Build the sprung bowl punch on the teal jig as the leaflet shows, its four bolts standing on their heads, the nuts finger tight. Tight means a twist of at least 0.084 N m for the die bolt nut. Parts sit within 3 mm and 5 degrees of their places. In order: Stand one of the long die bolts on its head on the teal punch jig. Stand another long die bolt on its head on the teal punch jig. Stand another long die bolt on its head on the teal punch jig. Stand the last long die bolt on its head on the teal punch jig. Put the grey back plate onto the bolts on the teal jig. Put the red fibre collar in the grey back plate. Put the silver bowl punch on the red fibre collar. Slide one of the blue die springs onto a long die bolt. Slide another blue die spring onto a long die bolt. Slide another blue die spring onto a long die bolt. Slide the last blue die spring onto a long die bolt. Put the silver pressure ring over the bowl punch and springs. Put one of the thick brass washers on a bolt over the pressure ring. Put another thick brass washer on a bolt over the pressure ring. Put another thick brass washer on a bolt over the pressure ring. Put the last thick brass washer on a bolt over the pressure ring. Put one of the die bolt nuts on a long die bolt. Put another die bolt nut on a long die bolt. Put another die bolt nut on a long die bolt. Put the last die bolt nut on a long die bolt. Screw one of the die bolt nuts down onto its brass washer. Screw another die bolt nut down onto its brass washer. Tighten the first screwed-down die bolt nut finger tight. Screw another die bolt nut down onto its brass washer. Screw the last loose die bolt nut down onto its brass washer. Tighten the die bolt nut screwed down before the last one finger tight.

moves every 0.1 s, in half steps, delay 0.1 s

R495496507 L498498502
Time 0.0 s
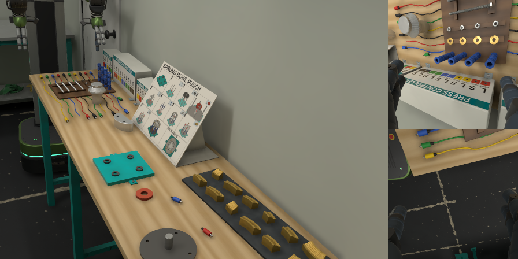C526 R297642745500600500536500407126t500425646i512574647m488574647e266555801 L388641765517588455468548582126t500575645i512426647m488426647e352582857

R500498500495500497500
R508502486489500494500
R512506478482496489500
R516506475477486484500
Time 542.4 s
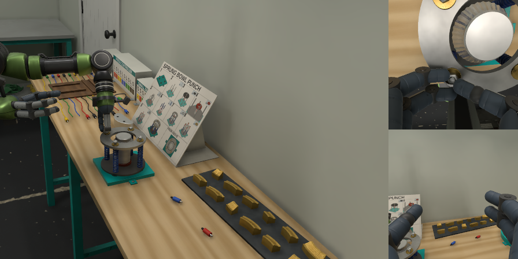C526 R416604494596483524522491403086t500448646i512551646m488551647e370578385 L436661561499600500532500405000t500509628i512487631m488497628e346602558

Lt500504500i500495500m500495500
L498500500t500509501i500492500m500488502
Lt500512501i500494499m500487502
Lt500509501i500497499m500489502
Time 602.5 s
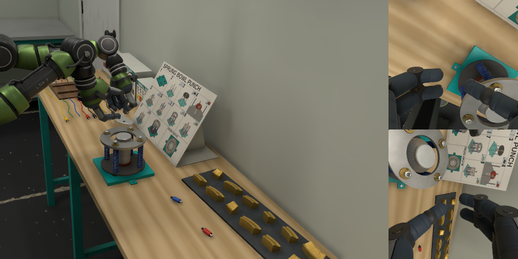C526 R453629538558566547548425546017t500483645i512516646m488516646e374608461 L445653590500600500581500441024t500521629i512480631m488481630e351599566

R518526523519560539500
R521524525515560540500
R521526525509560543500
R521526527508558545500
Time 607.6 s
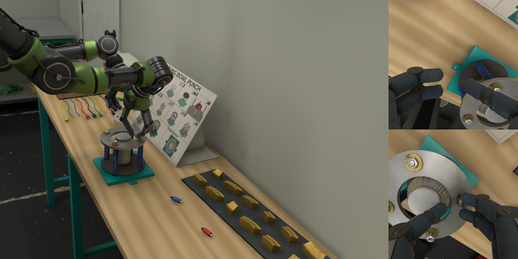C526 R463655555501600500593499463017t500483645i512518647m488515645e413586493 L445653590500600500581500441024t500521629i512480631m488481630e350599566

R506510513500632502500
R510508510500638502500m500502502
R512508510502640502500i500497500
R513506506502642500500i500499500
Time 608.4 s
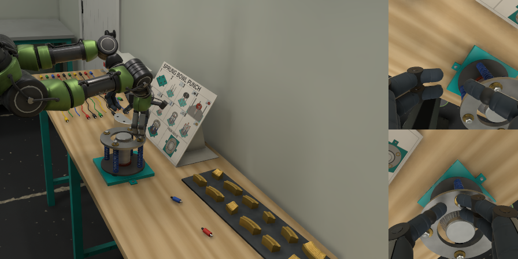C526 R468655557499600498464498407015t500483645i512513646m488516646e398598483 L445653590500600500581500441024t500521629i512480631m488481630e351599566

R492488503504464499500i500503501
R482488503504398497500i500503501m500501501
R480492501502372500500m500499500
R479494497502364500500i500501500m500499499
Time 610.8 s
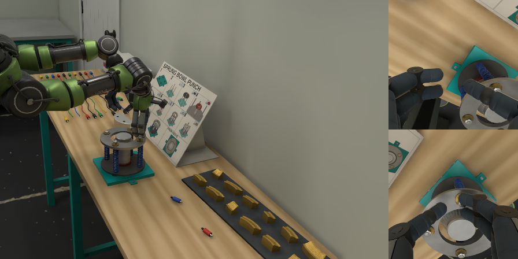C526 R467654557500600499499499400017t500483645i512516647m488516648e401597483 L445653590500600500581500441024t500521629i512480631m488481630e351599566

R479496496502362500500
R480496491502362500500i500499499
R484498489500364502500i500497499
R487502484500364502500i500496498
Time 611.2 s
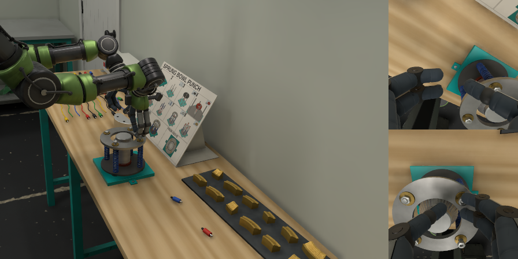C526 R464654556501600500572499431019t500483645i512520648m488516647e409591489 L445653590500600500581500441024t500521629i512480631m488481630e350599566

R489506486500378502500i500494498
R493510493500452502500
R499512504498538502500
R502512510498604500500
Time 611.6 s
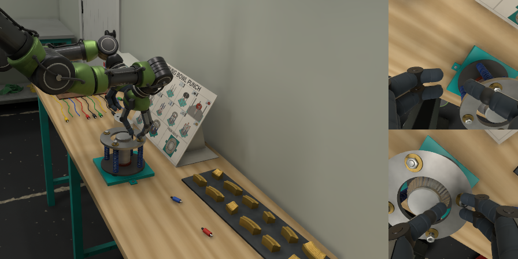C526 R463655555500600500593500463017t500483645i512518647m488515646e413586493 L445653590500600500581500441024t500521629i512480631m488481630e350599566

R506510513500632500500i500496499
R508508511500640500500
R512508510502640502500
R513506506502640502500m500501501
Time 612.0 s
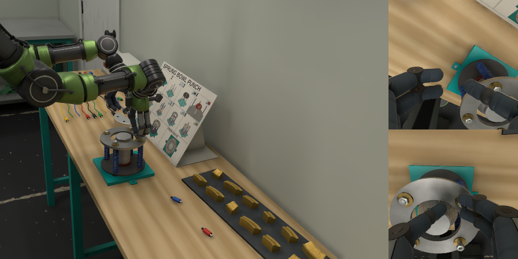C526 R465655557500600498541498409015t500483645i512514645m488516646e406593487 L445653590500600500581500441024t500521629i512480631m488481630e351599566

R515506504504640499500i500500501
R516502499502642500500
R516498497504634497500i500501501
R510496498504596497500
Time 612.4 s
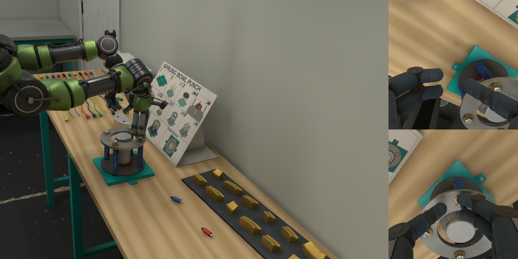C526 R468655557499600498463498407015t500483645i512513646m488516646e398598483 L445653590500600500581500441024t500521629i512480631m488481630e351599566

Ri500503501
R500496502504518497500
R500498500
Ri500502501
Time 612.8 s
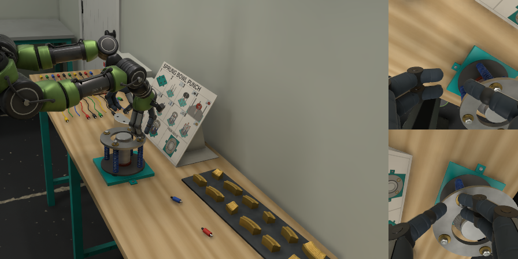C526 R469655557500600500444499417017t500483645i512515647m488517647e397599483 L445653590500600500581500441024t500521629i512480631m488481630e351599566

hold
R494496501500478500500i500502501
R488492502500434500500m500499500
R482490503500394500500
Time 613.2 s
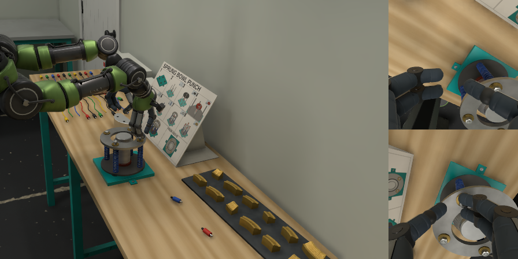C526 R468655557500600499454499411017t500483645i512516647m488517647e397598482 L445653590500600500581500441024t500521629i512480631m488481630e351599566

R480492501500372500500
R480494499502364500500
R479496497502362500500i500500499
R481496493502362502500i500498499
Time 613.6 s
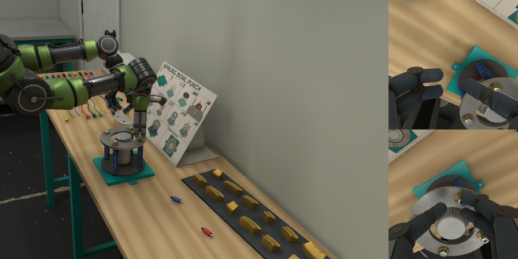C526 R465654557501600499529499404018t500483645i512519648m488516647e404595485 L445653590500600500581500441024t500521629i512480631m488481630e351599566

R484496491502362502500
R485500486500362502500i500495498
R487504484500362502500i500494498
R490510488500412502500
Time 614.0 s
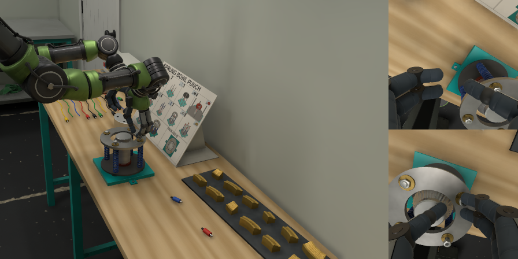C526 R463654555501600500590499456017t500483645i512518647m488515647e412587492 L445653590500600500581500441024t500521629i512480631m488481630e350599566

R496512499500498502500m500501500
R501514508498578500500
R504512511498622500500i500494498
R508508513500636500500m500503501
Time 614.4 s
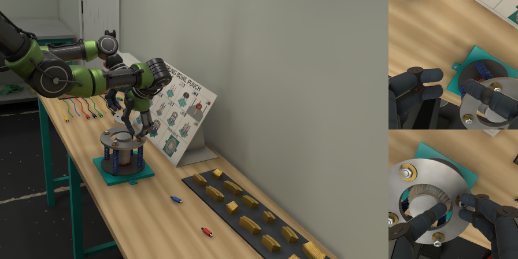C526 R464655556501600499580499440016t500483645i512517646m488515646e411588491 L445653590500600500581500441024t500521629i512480631m488481630e350599566

R510508510502640502500
R514508508502640502500
R515506506502640500500i500498500
R514504502502640500500i500499501
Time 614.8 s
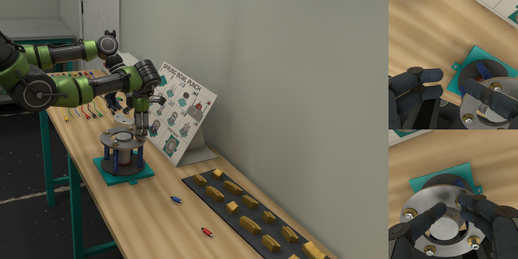C526 R466656557500600498512498401015t500483645i512514645m488516646e403595485 L445653590500600500581500441024t500521629i512480631m488481630e351599566

R516498497504642497500i500500501m500501502
R510494498504592497500
R498488502504506497500i500502501
R487488504504426499500i500502501m500501501
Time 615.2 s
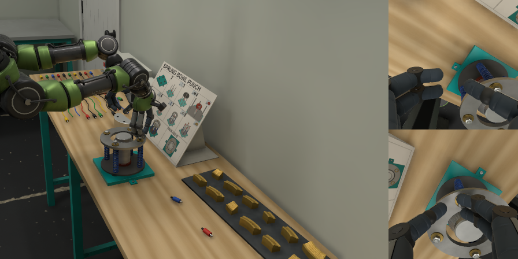C526 R468655557499600499458499409016t500483645i512513646m488517647e398598483 L445653590500600500581500441024t500521629i512480631m488481630e351599566

R480490503502382500500i500502501
R480494499502368500500i500502500m500499499
R479496496502362500500i500502500 L498498498
R478496492502362500500m500498499
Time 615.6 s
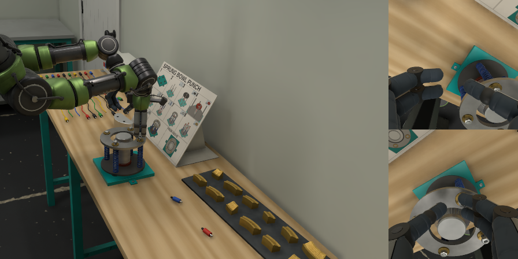C526 R466654557500600499529499404017t500483645i512516647m488518647e404595485 L445653590500600500581500441024t500521629i512480631m488481630e351599566

R480496489502362502500m500498499
R483498487500362502500i500501500
R487502482500362502500m500497498
R492508487500412502500m500496498
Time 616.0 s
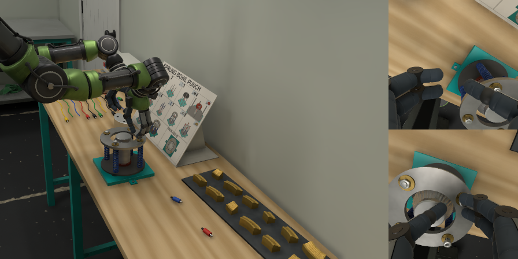C526 R463654555501600500590499456018t500483645i512516647m488518647e412587492 L445653590500600500581500441024t500521629i512480631m488481630e350599566

R496512499500498502500m500496498
R501514508500578500500
R506510511500622500500m500496499
R508508511500636502500m500497500
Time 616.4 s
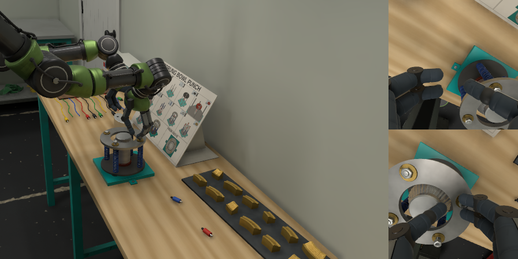C526 R464655556501600500580499440016t500483645i512515646m488516645e411589490 L445653590500600500581500441024t500521629i512480631m488481630e351599566

R510508510500640502500
R514508508502642502500m500498501
R515506506502642500500i500503502
R514504502504642499500m500499501
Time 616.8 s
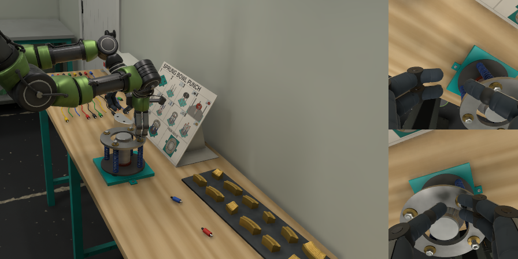C526 R466655557500600498512498401015t500483645i512514646m488514646e403595485 L445653590500600500581500441024t500521629i512480631m488481630e351599566

R516500497504640499500m500500501
R510494498504592499500i500504502
R498490502504506499500m500501501
R486490502504426497500i500505502
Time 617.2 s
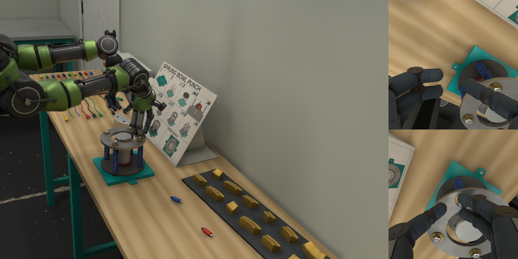C526 R468655557499600499458498409016t500483645i512516647m488515647e398598483 L445653590500600500581500441024t500521629i512480631m488481630e351599566

R480492501502382498500m500501500
R479494497502366500500i500502500m500501500
R479494496502362500500
R483494493502362502500
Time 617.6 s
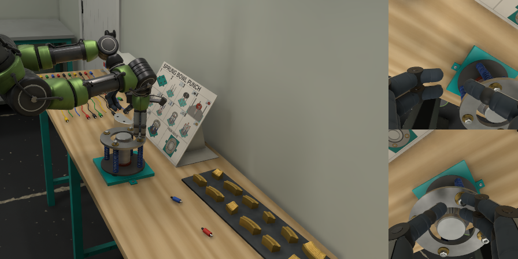C526 R465654557500600499529499404018t500483645i512520648m488515647e404595485 L445653590500600500581500441024t500521629i512480631m488481630e351599566

R484496491502362502500i500498499
R486500488500362502500i500497499
R487504484500362502500i500496499
R490508488500412502500i500495498
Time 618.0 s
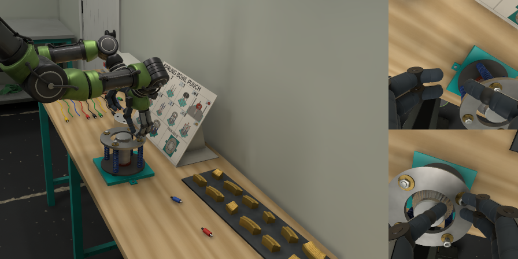C526 R463655555501600500590499456018t500483645i512519647m488515647e412587492 L445653590500600500581500441024t500521629i512480631m488481630e351599566

R496510499500498502500i500497499
R501512508500578500500i500496498
R506510511500622500500i500495499m500502500
R508508513500636500500
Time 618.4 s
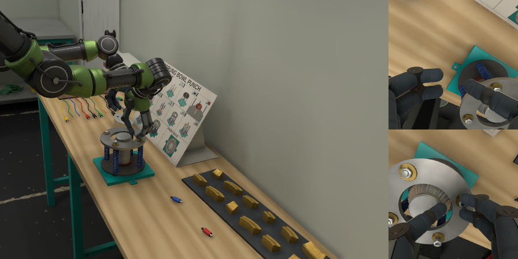C526 R464655556501600499580499440016t500483645i512517646m488515646e411589491 L445653590500600500581500441024t500521629i512480631m488481630e351599566

R510508510502640502500m500502501
R512508508502640502500i500498500
R515508506502640502500
R514504502502640500500i500501501m500501502
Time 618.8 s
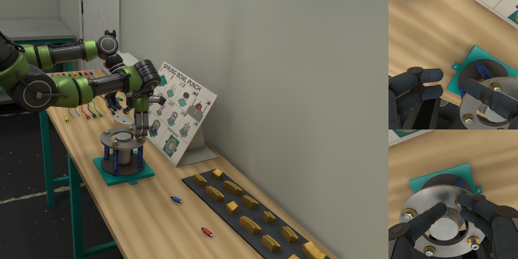C526 R466656557500600498512498401015t500483645i512513646m488516646e403595485 L445653590500600500581500441024t500521629i512480631m488481630e351599566

R516498497504642499500i500502501
R510494498504592497500i500503501
R498490502506506497500
R487488504504426497500i500503501
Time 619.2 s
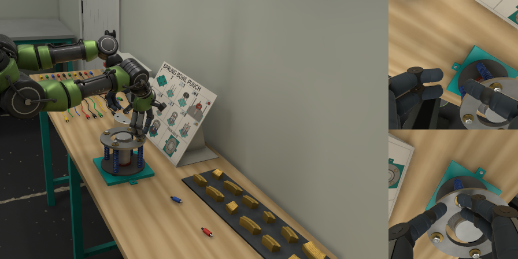C526 R468655557499600499458499409016t500483645i512514646m488517647e398598483 L445653590500600500581500441024t500521629i512480631m488481630e351599566

R480490503502382500500i500503501m500499500
R480492499502368500500
R479496496502362500500m500499499
R481496493502362500500
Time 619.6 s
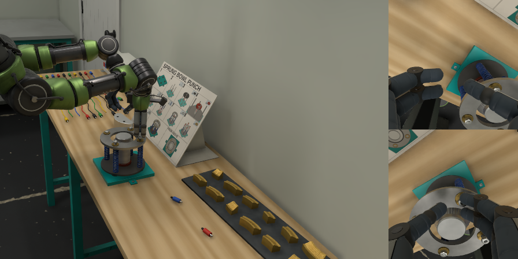C526 R465654557500600499529499404018t500483645i512518648m488517647e404595485 L445653590500600500581500441024t500521629i512480631m488481630e351599566

R482496489502362502500
R485500486500362502500i500498499
R487504484500362502500i500496499
R489506486500388502500i500495498
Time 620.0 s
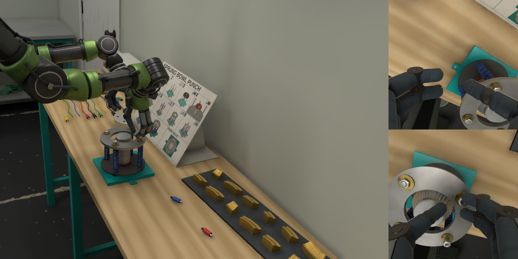C526 R463655555501600500590499456018t500483645i512519648m488516647e412587492 L445653590500600500581500441024t500521629i512480631m488481630e351599566

R492504491500430502500
Ri500495498
R495500497
Ri500494498
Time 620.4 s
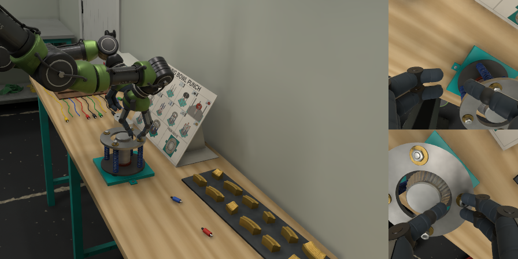C526 R463655554500600501599500485018t500483645i512519647m488516647e415583495 L445653590500600500581500441024t500521629i512480631m488481630e351599566

Ri500493498
R498502498498508500500i500492498
R499506504498546500500i500491498
R502510510498590498500
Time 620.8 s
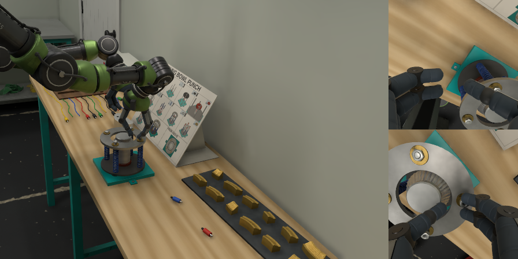C526 R463655554500600500598500479018t500483645i512518647m488516646e415583495 L445653590500600500581500441024t500521629i512480631m488481630e351599566

R504510513500624498500i500491497
R506510513500636500500i500493498
R508508513502640502500
R510508510502640502500
